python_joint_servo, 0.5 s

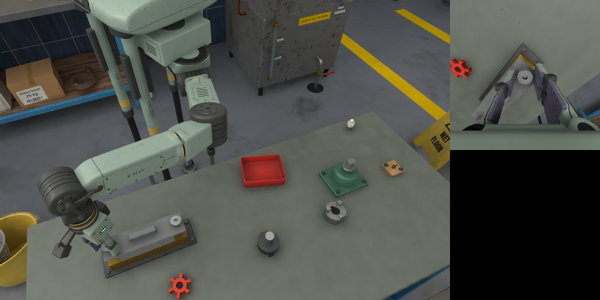R joints 25 107 84 68 76 102 -25, 527 -527 957, 0 0 -100, -94 -34 0, 36. Torso joints 597. Base. Camera 958 -509 1670, -48 43 -77, 68 73 -2
arm.servo_j([0.429, 1.864, 1.466, 1.189, 1.332, 1.775, -0.430])
arm.gripper.move(0.036)
torso.move(0.597)
base.move(0.000, 0.000, 0.000)

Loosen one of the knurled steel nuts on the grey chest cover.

arm.servo_j([0.434, 1.819, 1.401, 1.192, 1.397, 1.817, 0.736])
